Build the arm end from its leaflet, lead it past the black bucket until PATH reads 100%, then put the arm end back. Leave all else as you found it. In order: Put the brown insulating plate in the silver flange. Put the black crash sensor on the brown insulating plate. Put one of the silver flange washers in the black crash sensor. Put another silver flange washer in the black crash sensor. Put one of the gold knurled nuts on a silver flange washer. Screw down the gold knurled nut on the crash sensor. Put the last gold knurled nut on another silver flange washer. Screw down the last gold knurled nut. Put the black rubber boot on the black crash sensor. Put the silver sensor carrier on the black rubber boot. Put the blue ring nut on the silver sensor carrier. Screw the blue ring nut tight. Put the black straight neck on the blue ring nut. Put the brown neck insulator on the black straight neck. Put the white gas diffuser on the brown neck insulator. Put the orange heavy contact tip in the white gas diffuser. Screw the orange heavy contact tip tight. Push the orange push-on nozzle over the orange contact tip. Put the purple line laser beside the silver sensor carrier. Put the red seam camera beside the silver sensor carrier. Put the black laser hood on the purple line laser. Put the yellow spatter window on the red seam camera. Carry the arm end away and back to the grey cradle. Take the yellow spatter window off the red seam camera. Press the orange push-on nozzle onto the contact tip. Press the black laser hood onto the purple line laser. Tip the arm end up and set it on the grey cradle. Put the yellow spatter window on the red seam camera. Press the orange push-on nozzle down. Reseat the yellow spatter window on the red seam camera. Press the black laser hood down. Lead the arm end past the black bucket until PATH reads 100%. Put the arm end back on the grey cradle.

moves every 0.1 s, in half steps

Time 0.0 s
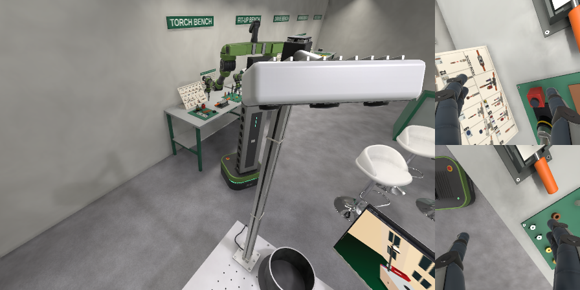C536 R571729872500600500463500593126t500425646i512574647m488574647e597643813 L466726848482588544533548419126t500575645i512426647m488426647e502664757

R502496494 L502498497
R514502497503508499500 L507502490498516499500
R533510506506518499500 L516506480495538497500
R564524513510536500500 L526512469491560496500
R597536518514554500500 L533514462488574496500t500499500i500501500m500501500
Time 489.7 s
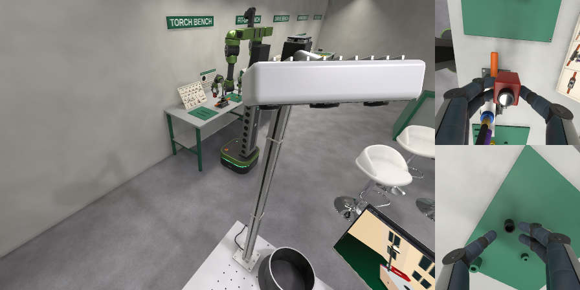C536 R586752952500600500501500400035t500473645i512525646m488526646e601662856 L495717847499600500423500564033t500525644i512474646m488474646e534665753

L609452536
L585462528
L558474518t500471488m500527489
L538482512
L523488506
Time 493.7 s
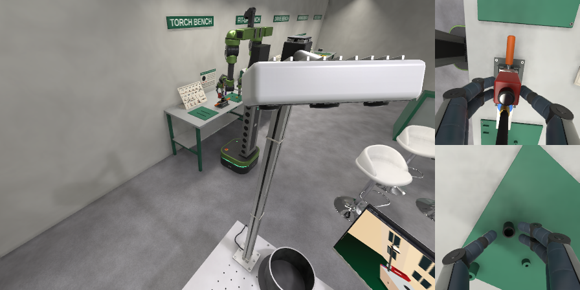C536 R585757951500600499501499400035t500473645i512525646m488526646e601661858 L509721850502600496423504564037t500527644i512473646m488473646e535665755

R499530497t500512500i500489500m500489500 Lt500503500i500497500m500497500
Ri500488500 Lt500504500i500497500m500497500
Rt500511500i500488500m500489500 Lt500506500i500494500m500494500
Rt500504499i500497499m500497499 Lt500505501i500496500m500495500
Rt500514493i500490495m500489495 Lt500504501i500497500
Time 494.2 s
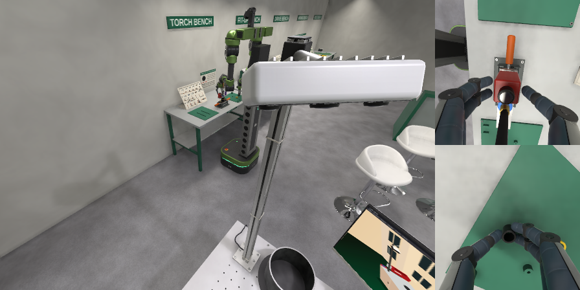C536 R585760951500600500501500400015t500484646i512515647m488517647e600660861 L509720850502600496423504564049t500533645i512467646m488467646e535665756

Rt500525486i500482491m500481491
Rt500529483i500478489m500476489
Ri500477490m500475489 Lt500501500
Rm500474488
Ri500478489 L499494494
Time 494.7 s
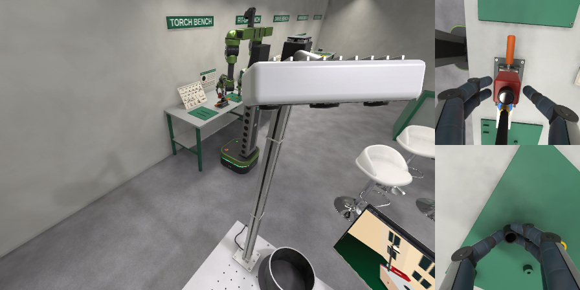C536 R585760952500600500501500400010t500487643i512514646m488516646e600660861 L509720850502600496423504564051t500535645i512467646m488466646e535665756

Ri500477489 L495466489
L486438481
R499490497 L464428453
R499480497 L438436421
R499470497 L419452395
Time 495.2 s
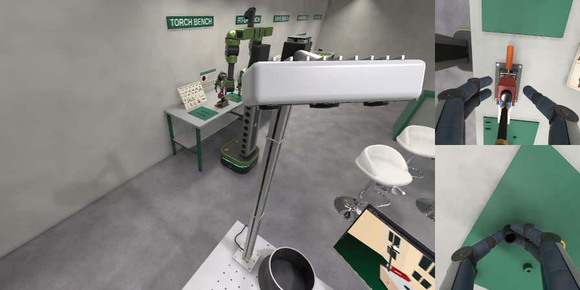C536 R585759952500600500501500400010t500487643i512514646m488516646e600660860 L503711843502600496423504564051t500535645i512467646m488466646e535665752

R501466496 L413464386497500501500t500502500i500498500m500498500
R501472496 L431488396492498502500
L455512410483496503500
L472538410469494506500
L480556399457492506500
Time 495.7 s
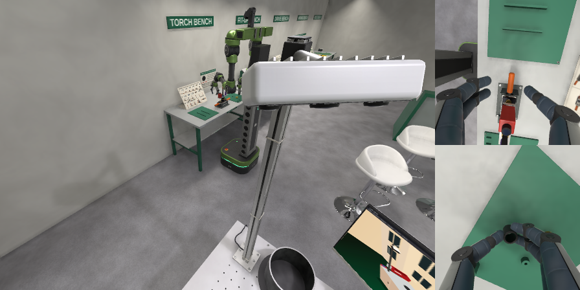C536 R585755951500600500501500400010t500487643i512514646m488516646e601661857 L492711824501599487422509561055t500537645i512465646m488464646e538665742

L484562382448492508500
L487562372443490509500
L490556364441490508500
Rt500525486i500476488m500474487 L492550361438490508500
L496540358438490508500
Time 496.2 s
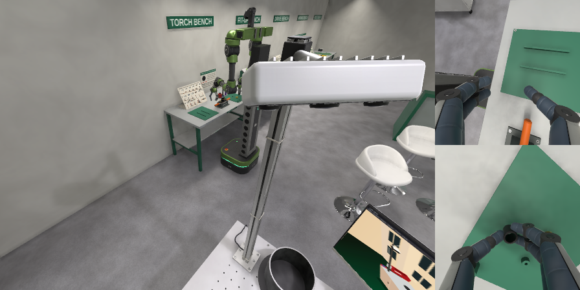C536 R585755951500600500501500400010t500487643i512514646m488516646e601661857 L489722799498587451417526550055t500537645i512465646m488464646e539665739

L500534356437490507500
L504524354437490507500
L507516354434490508500
L511506354432490507500
L518498354431490508500
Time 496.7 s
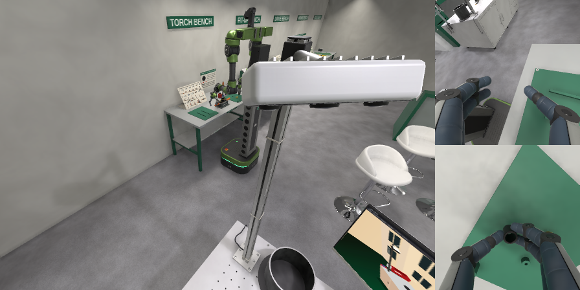C536 R585755951500600500501500400010t500487643i512514646m488516646e601661857 L490725771499559420413539530055t500537645i512465646m488464646e541665735

L523488355428490509500
L529478357425490509500
L533466362423490510500
L538460368421490509500
L537458387429492507500
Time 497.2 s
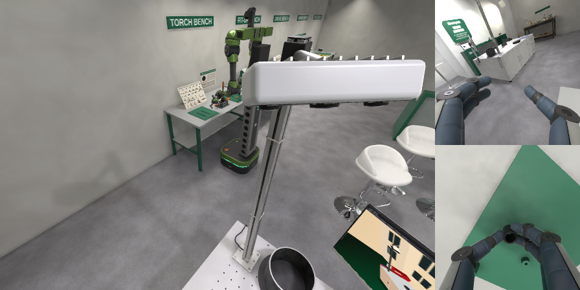C536 R585755951500600500501500400010t500487643i512514646m488516646e601661857 L496719744503514401409542503055t500537645i512465646m488464646e544664731

L532464412442494506500
L523474446462496505500
L513486470
hold
hold
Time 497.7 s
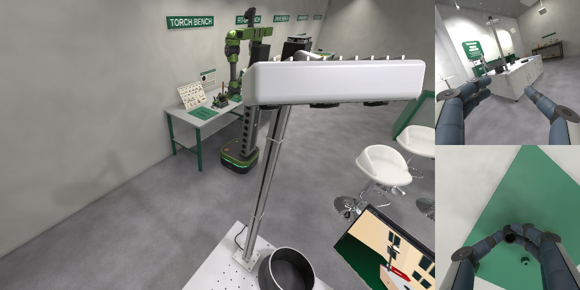C536 R585755951500600500501500400010t500487643i512514646m488516646e601661858 L499715735505493400408539493055t500537645i512465646m488464646e545664728

hold
Rt500525487m500473487
hold
hold
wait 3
R484484474500494500500 L501500496
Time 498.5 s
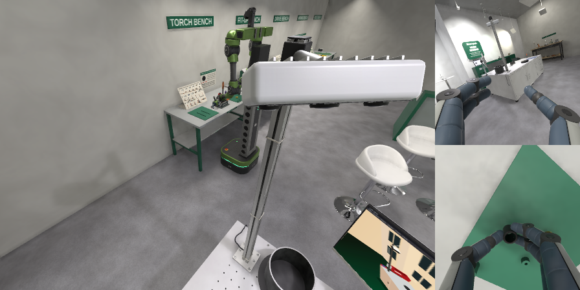C536 R585755951500600500501500400011t500487643i512514646m488516646e601661857 L499715735505493400408539492055t500537645i512465646m488464646e545664728

R467468450500490500500
R445450421500484500500
R432438404500482500500
R425432394497478501500
R421430389497478501500 L501500498
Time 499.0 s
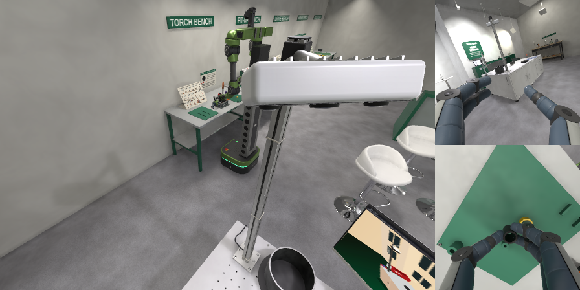C536 R576747939500600500510500401011t500487643i512514646m488516646e602664843 L499715735505493400408539492055t500537645i512465646m488464646e545663728

R421430389497478501500
R422430388497478501500
R422430388497478501500
R422430388496478499500 L501500498
R422430388496478499500
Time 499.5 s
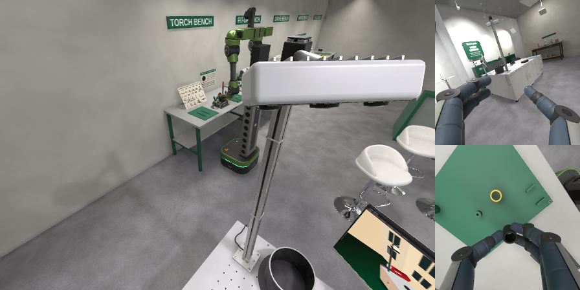C536 R561733918501600499525499403010t500487643i512514646m488516646e608665828 L499715735505493400408539492055t500537645i512465646m488464646e545663728

R422430388496478499500
R421430389497478501500
R421430389497478501500
R421432389496478499500t500524487m500473486
R421430389496478499500
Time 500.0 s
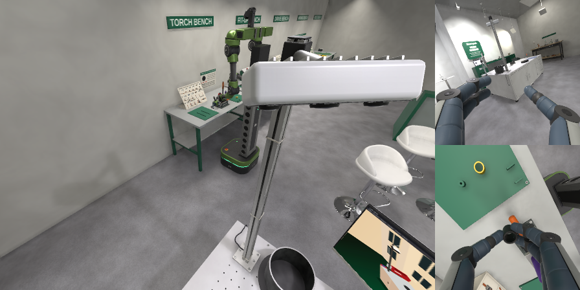C536 R546720897502600498538497408011t500487643i512514646m488516646e614665823 L499715735505493400408539492055t500537645i512465646m488464646e545664728

R423432390496478499500
R426436395496480499500
R438448413497484501500
R452458433497488501500
R467472453
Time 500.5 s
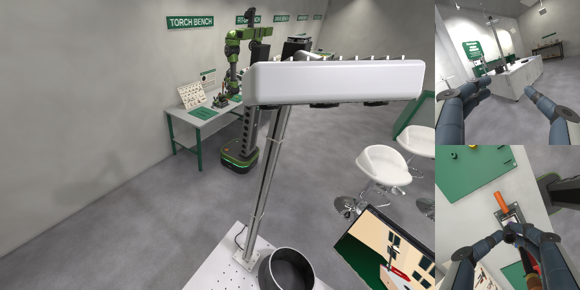C536 R532709879503600497549496413010t500487643i512514646m488515646e615665826 L499715735505493400408539492055t500537645i512465646m488464646e545664728

R479480471497496501500
R488488482
R492492490
R497496493
hold
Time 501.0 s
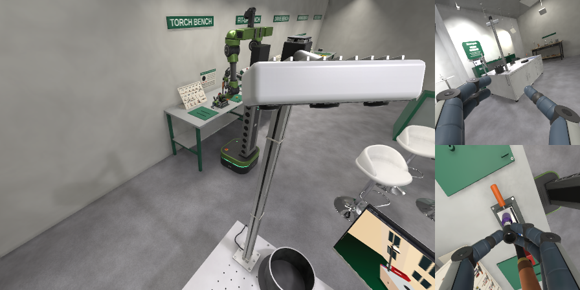C536 R529707875503600496551495414010t500487643i512514646m488515646e614665827 L499715735505493400408539492055t500537645i512465646m488464646e545664728

hold
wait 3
Rt500524488i500476487
hold
hold
hold
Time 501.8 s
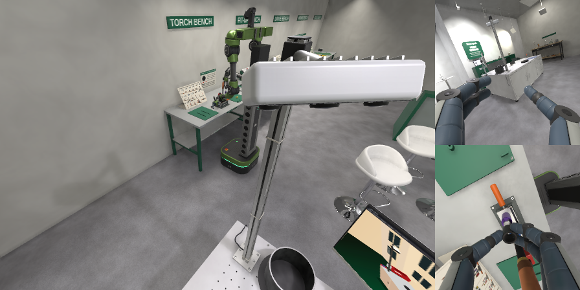C536 R529707875503600496551495414011t500486644i512513645m488515645e614665827 L499715735505493400408539492055t500537645i512465646m488464646e545664728

hold
R503500499
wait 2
R504512501499500502500
R506522502498500503500
R506528502497500505500
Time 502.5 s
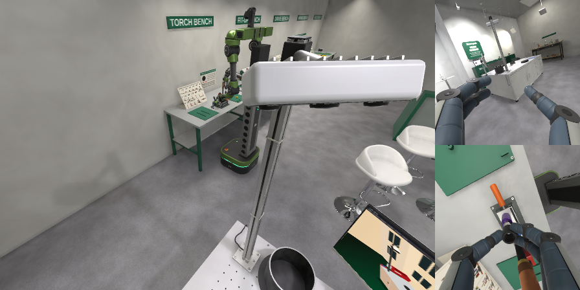C536 R530708875502600495551495414011t500486644i512513645m488515645e615665827 L499715735505493400408539492055t500537645i512465646m488464646e545664728

R504526501
R503524499
R503524499
R503522499
R503522499
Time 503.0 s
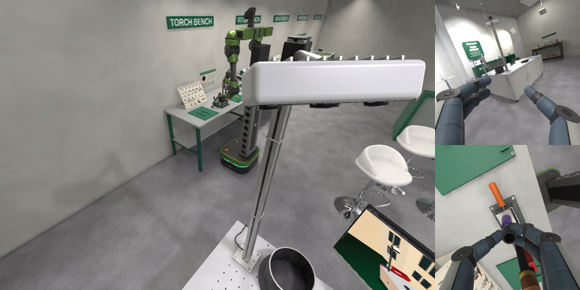C536 R530713875501600494551495414010t500486644i512513645m488515645e616665826 L499715735505493400408539492055t500537645i512465646m488464646e545663728

R503524499
R503520499
R504514498
hold
Ri500478489
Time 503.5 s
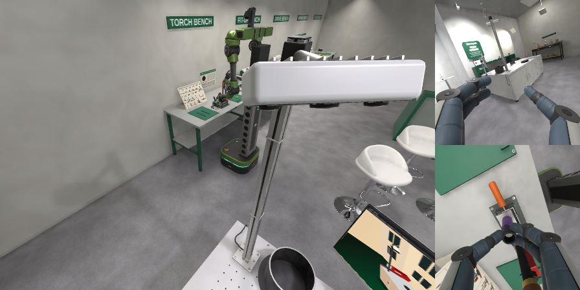C536 R530715875500600494551495414010t500486644i512513645m488515645e616665826 L499715735505493400408539492055t500537645i512465646m488464646e545663728

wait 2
R504506498
R504502498
R504500498
R504498498
hold
R504498498
hold
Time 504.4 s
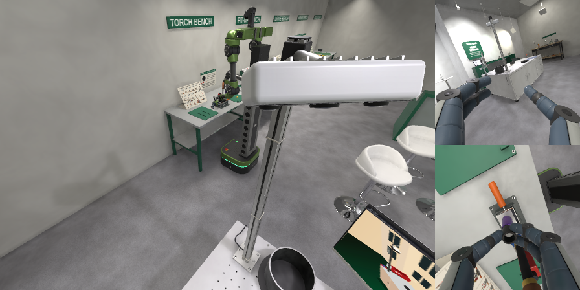C536 R530715875501600494551495414011t500486644i512513645m488515645e616665826 L499715735505493400408539492055t500537645i512465646m488464646e545664728

hold
Rt500514494i500488495m500486494
Rt500501500i500499500m500499500
Rt500499500i500501500m500501500
Rt500498500i500503500m500503500
Rt500497500i500504500m500504500
Rt500492500i500509500m500508500
Rt500491501i500509501m500508501
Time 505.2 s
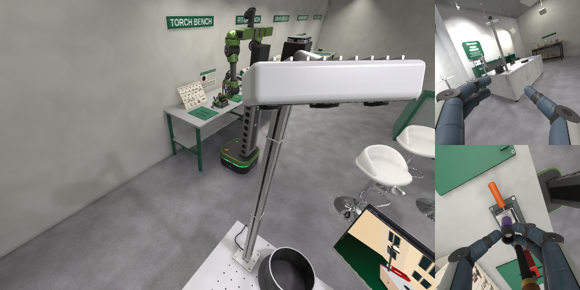C536 R530715875501600494551494414021t500480645i512517645m488520646e616665826 L499715735505493400408539492055t500537645i512465646m488464646e545664728

Rm500505501
Ri500504501m500503501
Rt500499500
hold
Ri500501500
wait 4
R501492498
R501480498
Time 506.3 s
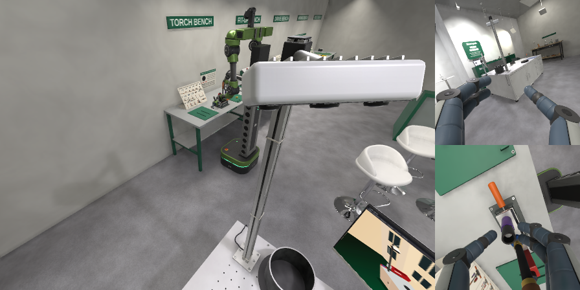C536 R530715875501600494551494414034t500474645i512525646m488525647e616665826 L499715735505493400408539492055t500537645i512465646m488464646e545664728

R501466498
R500454500
R511464512
R530486533500504500500
R554520559500510500500t500495500i500505500m500505500
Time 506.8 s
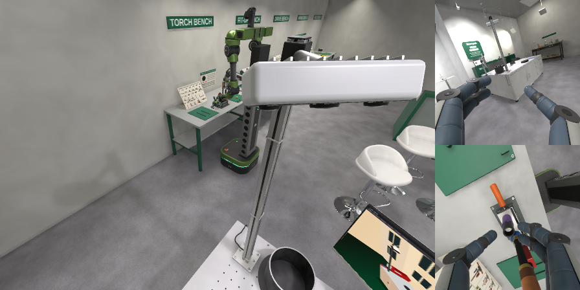C536 R531709877501600494551495414034t500474645i512525646m488525647e616665826 L499715735505493400408539492055t500537645i512465646m488464646e545664728

R569548580503518499500
R580570592503524499500
R584580597504528501500
R585584598504530501500
R585586598506530499500
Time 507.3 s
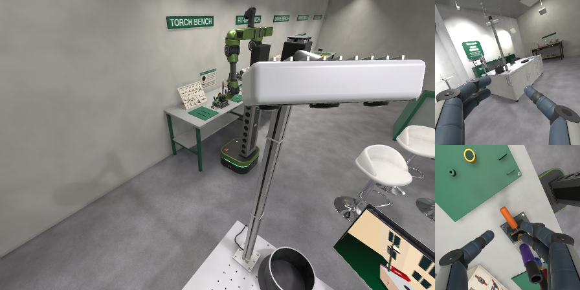C536 R545721893500600495538495408044t500469645i512530646m488530647e616664822 L499715735505493400408539492055t500537645i512465646m488464646e545664728

R585586598506530499500
R585588598506530499500
R585588598506530499500
R585588598506530499500
R585586598506530499500
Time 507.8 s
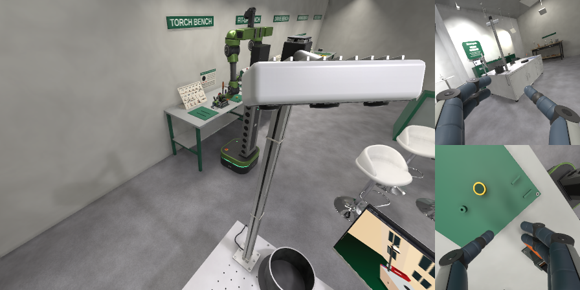C536 R561737912499600497519497402044t500469645i512530646m488530647e610665825 L499715735505493400408539492055t500537645i512465646m488464646e545663728

R583584594506528499500
R576574584506526499500
R560560568504518498500
R543542550504512498500
R529528532504508498500
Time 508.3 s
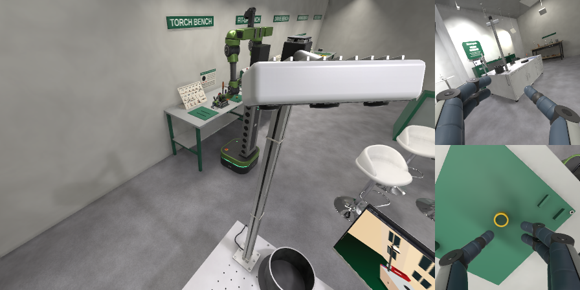C536 R574751927499600499504499400044t500469645i512530646m488530647e604665835 L499715735505493400408539492055t500537645i512465646m488464646e545663728

R518516520
R512508511
R507504505
hold
hold
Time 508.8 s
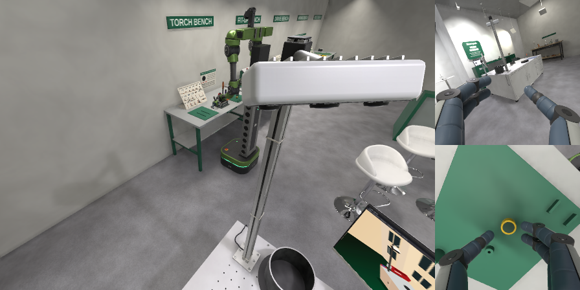C536 R576754930500600500502500400044t500469645i512530646m488530647e604665837 L499715735505493400408539492055t500537645i512465646m488464646e545664728

hold
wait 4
R499516497
R499534497
R498542496
R498540499
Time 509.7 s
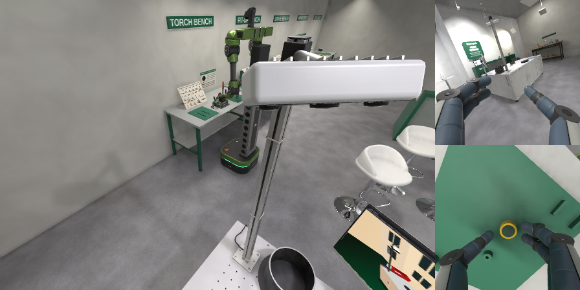C536 R576758930500600500502500400044t500469645i512530646m488530647e603665839 L499715735505493400408539492055t500537645i512465646m488464646e545664728

R498526499
hold
hold
Rt500504500i500496500m500496500
Rt500512500i500488500m500488500
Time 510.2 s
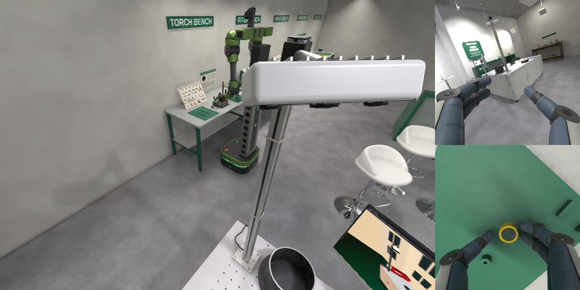C536 R576761930500600500502500400041t500470645i512528646m488529647e602665840 L499715735505493400408539492055t500537645i512465646m488464646e545664728

Rt500512500m500488500
Rt500511500i500489500m500489500
Rt500507497i500494498m500494498
Rt500519491i500486494m500486494
Rt500529484i500477490m500477490
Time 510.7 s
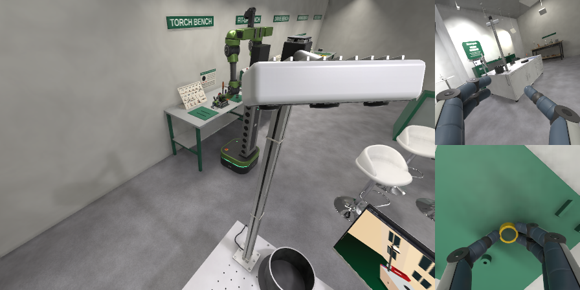C536 R576761930500600500502500400022t500481644i512520646m488520646e602665840 L499715735505493400408539492055t500537645i512465646m488464646e545664728

Rt500529485i500476490m500477490
Ri500475490m500476490
Ri500475489m500475489
hold
R501490498
R501482498
R501472498
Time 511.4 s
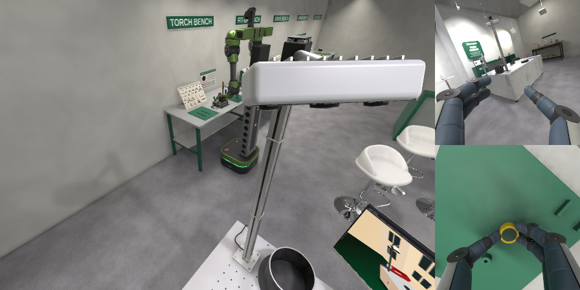C536 R576759930500600500502500400021t500482643i512520646m488520646e603665840 L499715735505493400408539492055t500537645i512465646m488464646e545664728

R501468498
R502474497
hold
hold
hold
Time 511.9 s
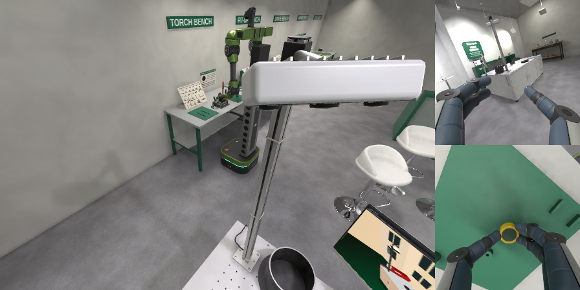C536 R576756930500600500502500400021t500482643i512520646m488520646e603665838 L499715735505493400408539492055t500537645i512465646m488464646e545664728

hold
R500464500499512502500
R500428500499524502500
R498388499497538501500
R493368493498546499500
R473366476498548499500
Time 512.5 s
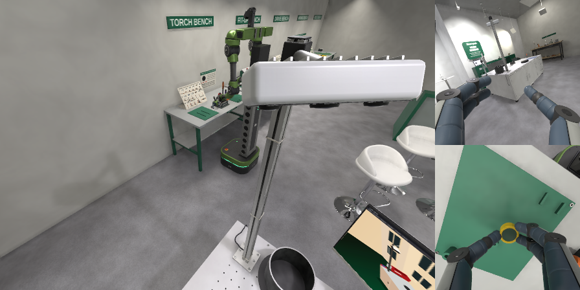C536 R576743930499600499487499401021t500482643i512520646m488520646e604665835 L499715735505493400408539492055t500537645i512465646m488464646e545664728

R446374458498546499500
R420394440497540501500
R404410428497532501500
R392426420497524501500
R386434416t500526488i500475489
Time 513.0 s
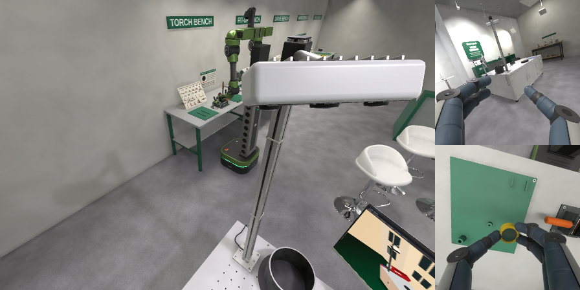C536 R562723920499600499462499407021t500482643i512520646m488520646e604665833 L499715735505493400408539492055t500537645i512465646m488464646e545664728

R382440413497504501500
R381442412496494502500
R383442412496484502500
R381442412496474502500
R381442412497466501500
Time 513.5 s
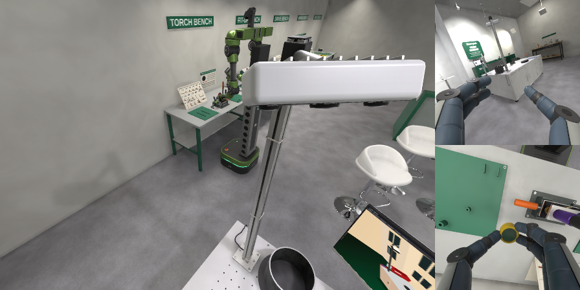C536 R539712904499600498465498406021t500482643i512520646m488520646e601665835 L499715735505493400408539492055t500537645i512465646m488464646e545664728

R381444412497458501500
R382444411497452501500
R387446407494448501500
R391448400496458502500
R401456390497470501500
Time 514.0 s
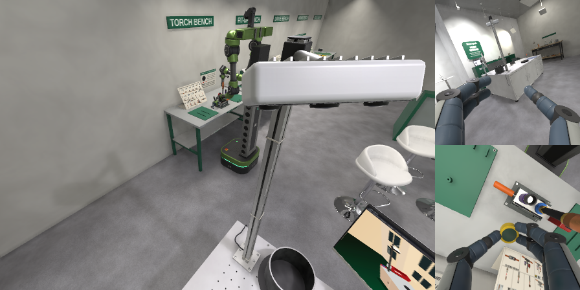C536 R517702888500600496494496400021t500482643i512520646m488520646e593664837 L499715735505493400408539492055t500537645i512465646m488464646e545663728

R423468376
R447484363
R479504359
R504520364
R519530389
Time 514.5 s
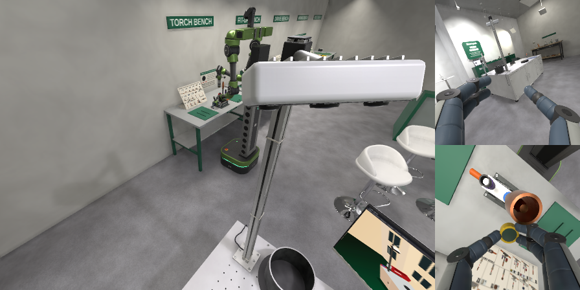C536 R507699863500600496501496400021t500482643i512520646m488520646e589664833 L499715735505493400408539492055t500537645i512465646m488464646e545663728

R521532417
R516526448
R510520468
R505512482
R505506489t500525488m500474488
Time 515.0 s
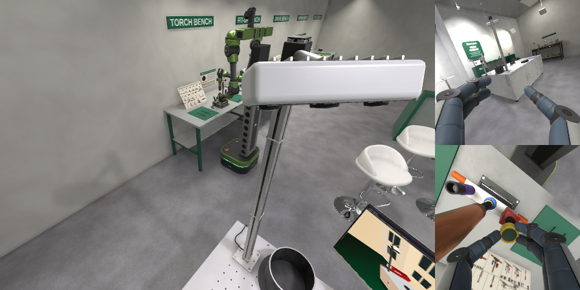C536 R509704852500600496501496400021t500482643i512520646m488520646e594664831 L499715735505493400408539492055t500537645i512465646m488464646e545664728

R505502493
hold
hold
hold
hold
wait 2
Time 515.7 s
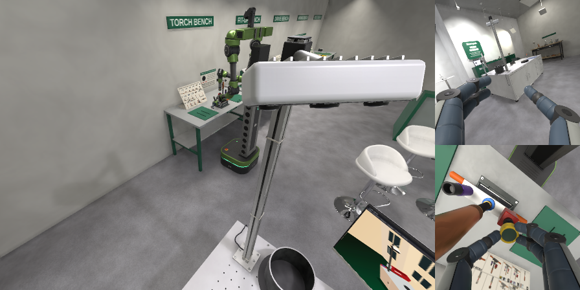C536 R509704851500600496501496400021t500482643i512520646m488519646e594665831 L499715735505493400408539492055t500537645i512465646m488464646e545664728

R503516499
R504530498497500501500
R504540498
R503538499
R503530499
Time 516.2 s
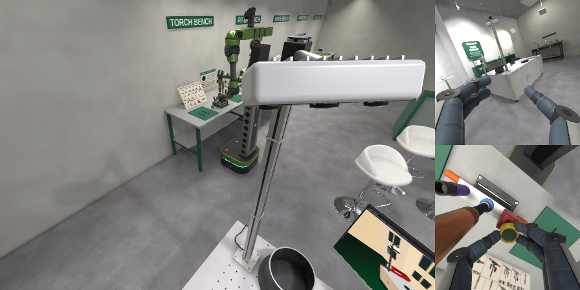C536 R509709851500600495501495400021t500482643i512520646m488519646e595665831 L499715735505493400408539492055t500537645i512465646m488464646e545664728

R503526499
R501522498
R501522498
R503520499
R503518499
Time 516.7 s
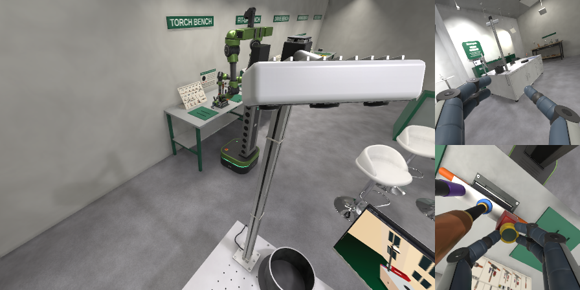C536 R509714851500600494501494400021t500482644i512519646m488519646e595665831 L499715735505493400408539492055t500537645i512465646m488464646e545664728

R503514499
R503512499
hold
hold
hold
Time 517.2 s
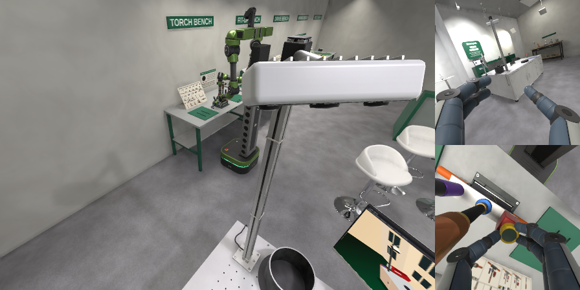C536 R509715851500600495501495400020t500482643i512519645m488519646e595665831 L499715735505494400408539492055t500537645i512465646m488464646e545663728

R502506501
R502502501
R502496501
R502494501
R502494501
hold
R503494499
hold
Rt500525489i500475488
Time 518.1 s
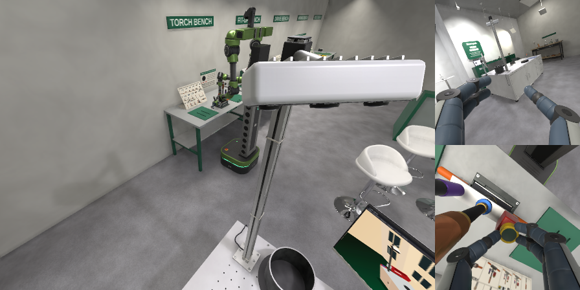C536 R509715851500600495501495400021t500481644i512519646m488519646e595665831 L499715735505493400408539492055t500537645i512465646m488464646e545664728

hold
Rt500519492i500481492m500480491 L502500501503498499500
Rt500507498i500493498m500493498 L500498507512490501500
Rt500499500i500501500m500501500 L496498517526480501500
Rt500498500i500502500m500502500 L489496529545464505500
Rt500497500i500503500m500503500 L484494540560452508500
